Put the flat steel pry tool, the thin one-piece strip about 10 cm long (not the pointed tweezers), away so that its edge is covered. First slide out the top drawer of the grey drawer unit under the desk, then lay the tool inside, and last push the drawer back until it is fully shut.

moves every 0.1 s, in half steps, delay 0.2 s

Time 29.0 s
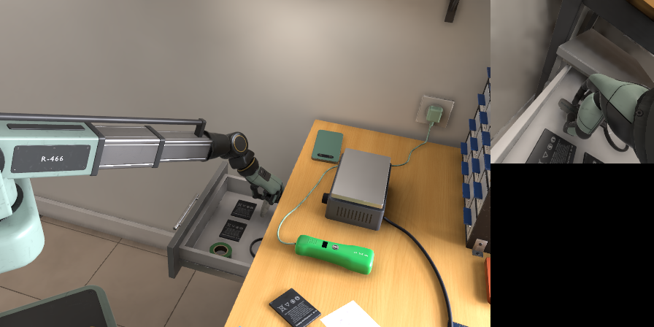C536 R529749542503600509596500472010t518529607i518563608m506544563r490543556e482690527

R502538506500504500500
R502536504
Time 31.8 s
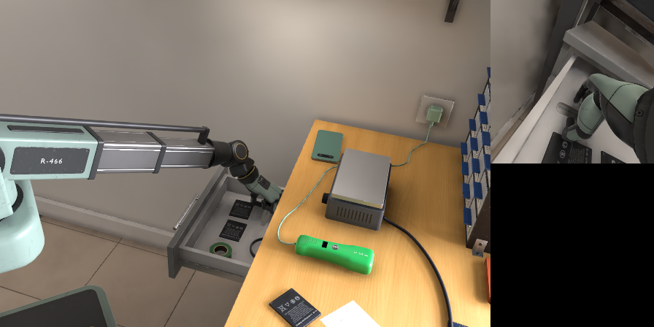C536 R529752543503600508595499469018t517523606i517568607m506544573r490540565e481691529

R449388523493506490500i499503501
R422406534491506486500
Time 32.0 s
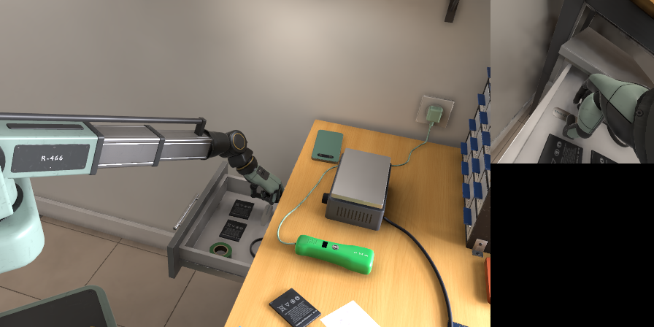C536 R528742544505600507595497468015t517525606i517568607m506543573r490540565e479682531

R400434545489508483500i500501500
R385464552487508481500
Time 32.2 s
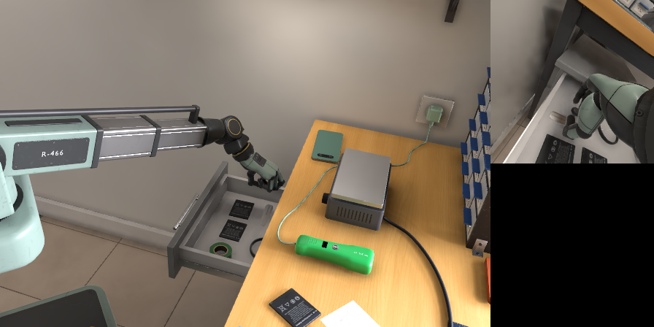C536 R521730547510599504594492466017t517524607i517569608m506543574r490540566e472675534

R377484556487510481500
R373496557487510481500
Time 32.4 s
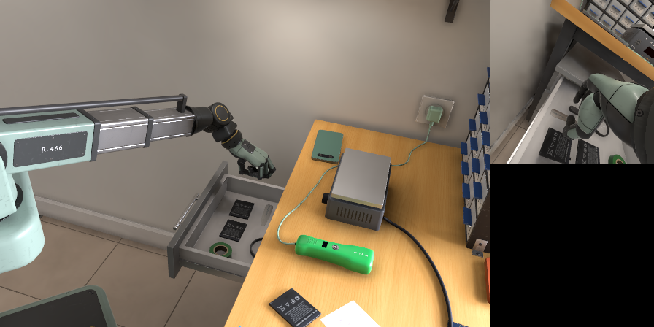C536 R514726550514599501593487465017t517524607i517569608m506543574r490540566e461673540

R373500557487510481500
R373504557487510481500
